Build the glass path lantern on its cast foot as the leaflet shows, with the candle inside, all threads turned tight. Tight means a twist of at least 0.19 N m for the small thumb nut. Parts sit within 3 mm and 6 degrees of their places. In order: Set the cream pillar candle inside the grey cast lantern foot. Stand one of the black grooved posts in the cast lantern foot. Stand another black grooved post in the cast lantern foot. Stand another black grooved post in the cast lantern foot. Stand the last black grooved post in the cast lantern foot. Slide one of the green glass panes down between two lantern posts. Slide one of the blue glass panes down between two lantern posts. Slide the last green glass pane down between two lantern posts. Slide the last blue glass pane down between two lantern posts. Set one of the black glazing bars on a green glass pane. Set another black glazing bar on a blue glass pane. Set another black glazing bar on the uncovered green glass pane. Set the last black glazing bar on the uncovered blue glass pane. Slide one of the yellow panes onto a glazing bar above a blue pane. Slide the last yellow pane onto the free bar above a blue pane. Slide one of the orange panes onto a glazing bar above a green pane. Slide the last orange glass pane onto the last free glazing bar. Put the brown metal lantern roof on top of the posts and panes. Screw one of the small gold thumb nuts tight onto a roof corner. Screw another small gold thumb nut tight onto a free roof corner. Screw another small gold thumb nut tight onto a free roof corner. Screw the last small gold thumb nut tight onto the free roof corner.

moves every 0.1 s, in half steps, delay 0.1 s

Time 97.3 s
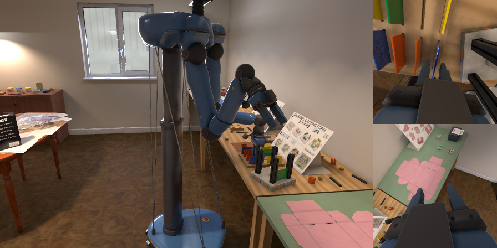C518 R586567454547571448425500434060e532594514 L610663586499600500511500401026e549600637

L500508500
L500502500500500500500
L500500500
L500500500500500500474
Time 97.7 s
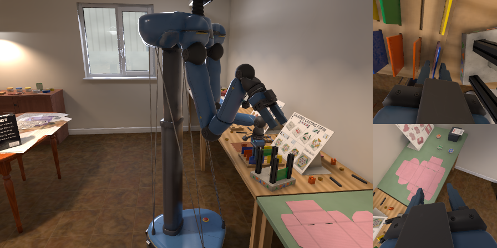C518 R586567454547571448425500434060e532594514 L610665586500600500511500401026e549600637

hold
hold
hold
hold
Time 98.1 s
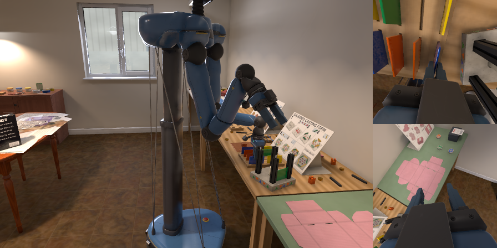C518 R586567454547571448425500434060e532594514 L610665586500600500511500401004e549600637

hold
hold
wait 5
L500484500
L500464500500502500500
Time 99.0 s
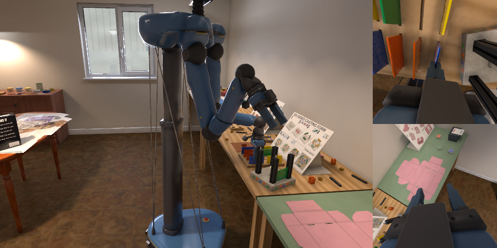C518 R586567454547571448425500434060e532594514 L610665586500600500511500401003e549600637

L500438500500512500500
L500414500500524498500
L503398496501534496500
L505388493501540496500
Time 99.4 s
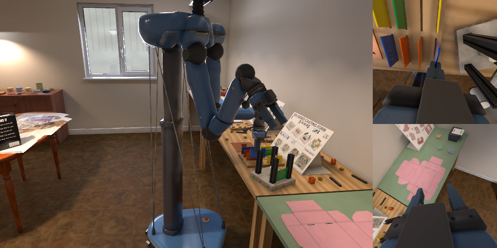C518 R586567454547571448425500434060e532594514 L610649586502600499498499400003e548600638

L512384488496546487500
L519386481489548478500
L525388470486550473500
L533394459484552471500
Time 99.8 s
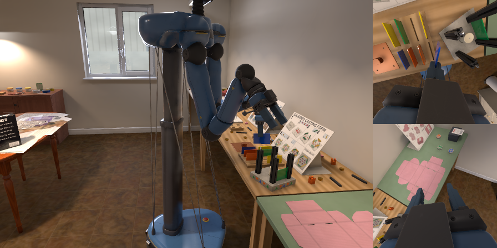C518 R586567454547571448425500434060e532594514 L613624582513599492463497407003e551600635

L539416450488548474500
L544440442495542481500
L552464431502538490500
L557484424509536497500
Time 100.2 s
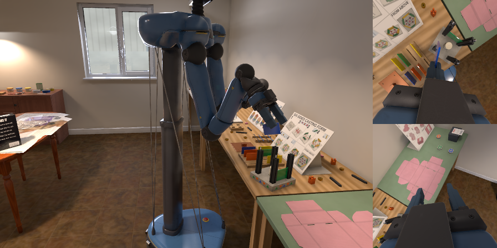C518 R586567454547571448425500434060e532594514 L622607571524595479433500426003e558598628

L555502426512536502500
L547514435515538507500
L529528458515532510500
L511538480514522512500
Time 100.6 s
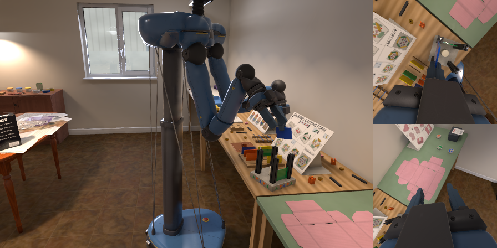C518 R586567454547571448425500434060e532594514 L634608555515597483414504448003e573592614

L501538496512512512500
L498528502509504510500
L500516502
hold
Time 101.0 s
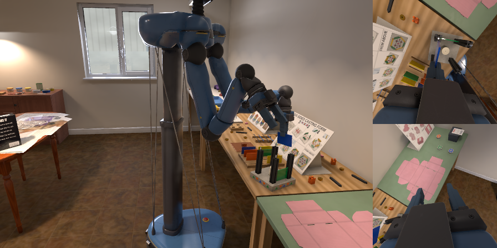C518 R586567454547571448425500434060e532594514 L634616554506599490410501455003e577589610

L498500502
hold
hold
hold
L500510500502500502500
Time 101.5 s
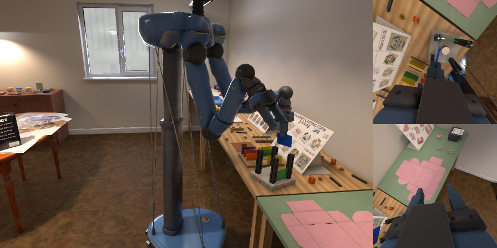C518 R586567454547571448425500434060e532594514 L634616554506599490411501455003e577589610

L500522498504500503500
L500526498504500503500
L498524500
L500520502
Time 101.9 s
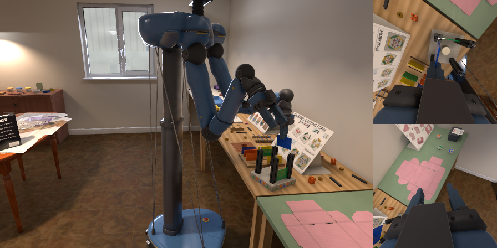C518 R586567454547571448425500434060e532594514 L634620554504600492411500455003e577589610

L500516502
L497510504
L497506504502500500500
L500506500508500503500
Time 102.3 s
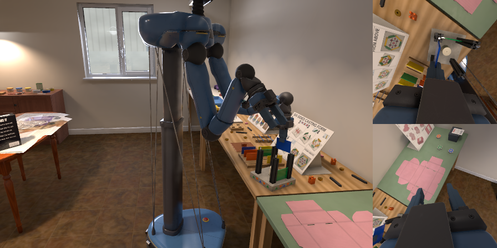C518 R586567454547571448425500434060e532594514 L634624554504600492411500455003e576590611

L501510496511500506500
L503514496510500504500
L503514496506500503500
hold
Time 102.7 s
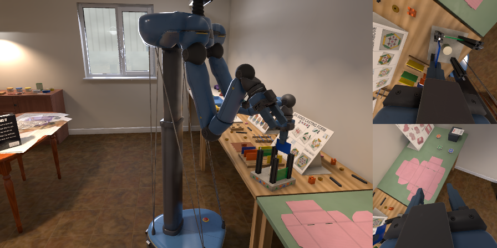C518 R586567454547571448425500434060e532594514 L634626554501600498411500455003e578588608

hold
hold
hold
L500516500
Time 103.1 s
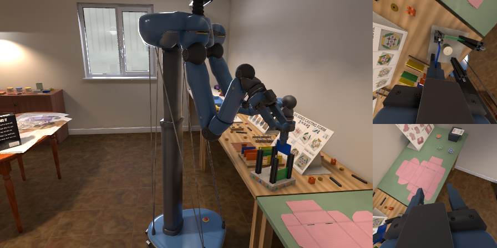C518 R586567454547571448425500434060e532594514 L634627553500600500411500455003e579587608

L500536500
L500558500
L500574500
L498582502
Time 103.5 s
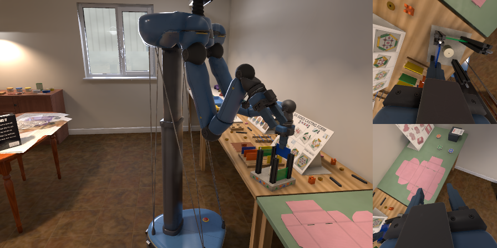C518 R586567454547571448425500434060e532594514 L634635553500600500411500455003e578588608

L498580500
L500568500
L500554500
L500536500
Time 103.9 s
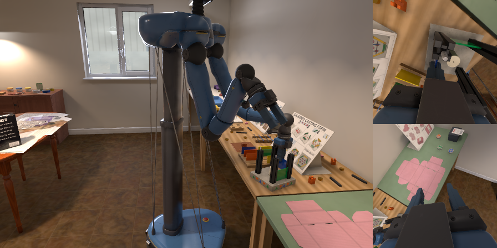C518 R586567454547571448425500434060e532594514 L634653553500600500411500455003e577588609

L500522500
hold
L500502502
hold
